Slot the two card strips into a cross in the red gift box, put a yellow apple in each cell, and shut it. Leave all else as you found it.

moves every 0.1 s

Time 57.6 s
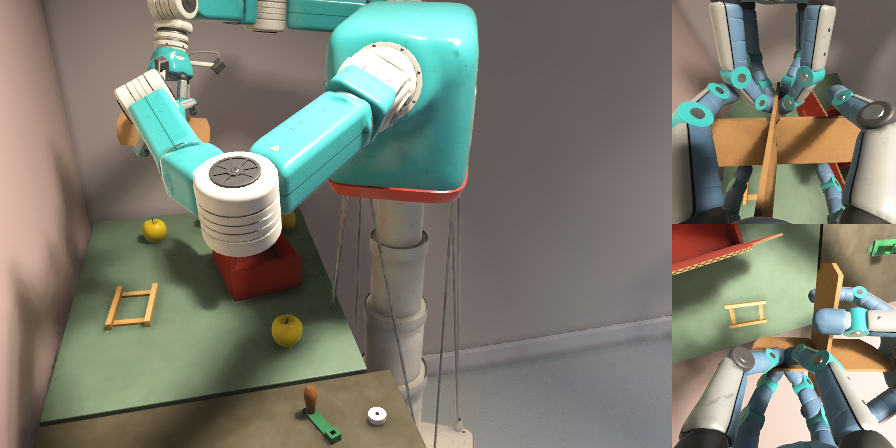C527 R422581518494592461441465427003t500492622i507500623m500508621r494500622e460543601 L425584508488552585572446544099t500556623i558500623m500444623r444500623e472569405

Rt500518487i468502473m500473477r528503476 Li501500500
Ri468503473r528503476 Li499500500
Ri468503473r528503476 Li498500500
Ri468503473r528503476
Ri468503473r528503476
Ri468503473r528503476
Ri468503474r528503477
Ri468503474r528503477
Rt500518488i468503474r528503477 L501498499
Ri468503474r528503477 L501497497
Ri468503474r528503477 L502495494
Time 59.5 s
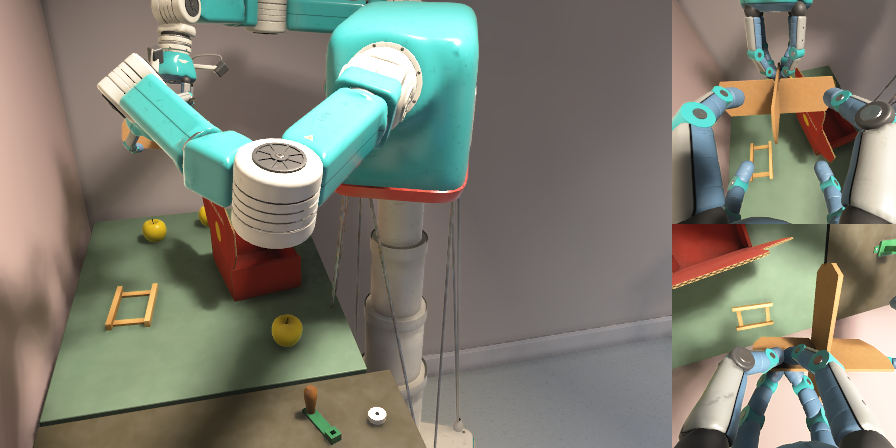C527 R423583522494593463440467427003t500492622i507500623m500508621r494500622e460544606 L428577491492554584575447541088t500551623i551500623m500450623r449500623e484563398

R534504516511513495500i468504473r528504477 L510532482492520503500t500494500i494500500m500506500r511500500
R544503517514516494500i468504473r528504477e502483510 L512542485491524503500t500496500i495500500m500505500r505500500
R550503518515518494500i468504473r528504477e502481504 L513546486491526504500t500496500i496500500m500504500r504500500
R553504518516519493500t500517489i468504473r528504477e502485500 L516546488492526506500t500505500r503500500
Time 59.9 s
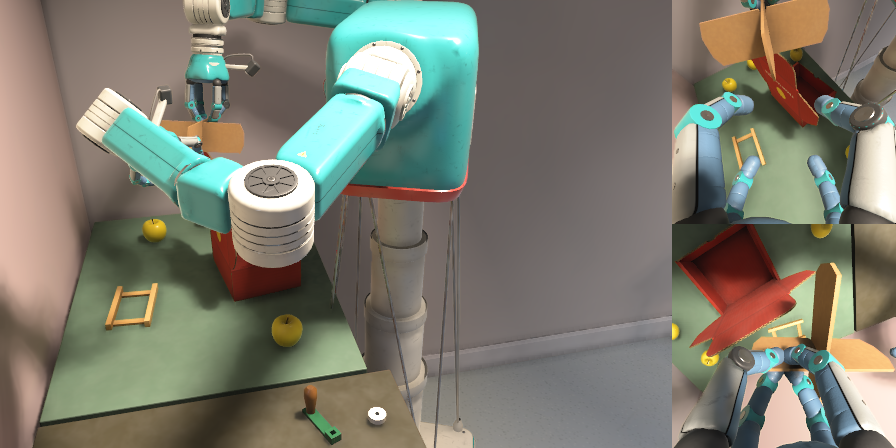C527 R441586530495598482423485438003t500492622i507500623m500508621r494500622e460538610 L433594483517563576587455518073t500544623i543500623m500457623r457500623e482571400

R552505518516520493500i468504473r528504477e502487497 L520546491494525507500t500498500i489500499m500510499r510500499
R548509517514520493500i468504473r528504477e501492495 L524544495497525509500i498500500m500502500r503500500
R541516517512520494500i468504473r528504477e500499498 L528544498501525511500t500491499i494500499m500506499r506500499
R530528515508521497500i468504473r528504477 L530543500503525512500t500497500i504500500m500496500r496500500
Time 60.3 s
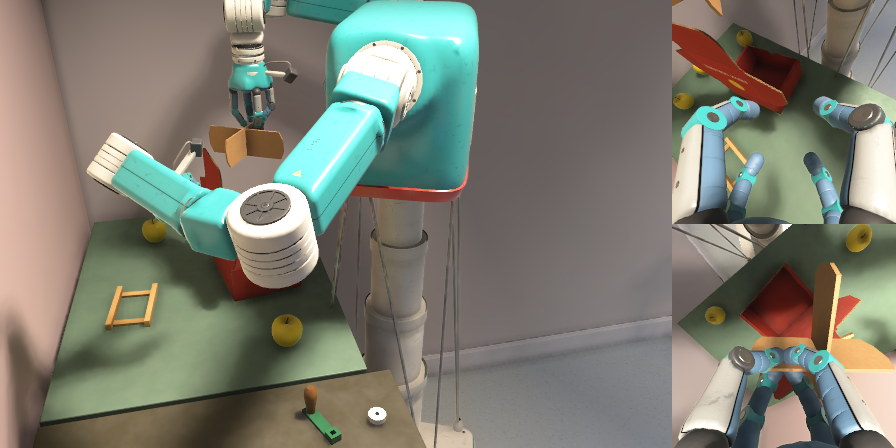C527 R459590538501600502409502459003t500492622i507500623m500508621r494500622e461535609 L442611480533569565593465490067t500543623i537500623m500463623r463500623e482580402

R517540513503522499500i468504473r528504477 L531542501503525512500
R509549512499522501500i468504473r528504477 L531542500503524513500i504500501m500496501
R505553513498522502500i468504473m500472475r528504477 L530542499503523515500
R505554512498523502500i468504473r528505477 L530542496502521518500
